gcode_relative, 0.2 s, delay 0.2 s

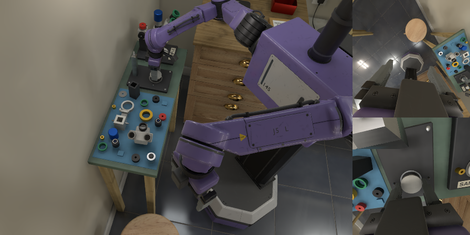R 307 -515 53, 0 0 -100, -68 -73 0, 54. L 576 113 405, 0 0 -100, 0 -100 0, 94. Camera 749 259 1012, -34 -44 -83, -85 53 6

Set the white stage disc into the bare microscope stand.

T1 G91 G1 X0.2 Y0.3 Z-7.6 A0.0 B0.0 C0.0 S43.7
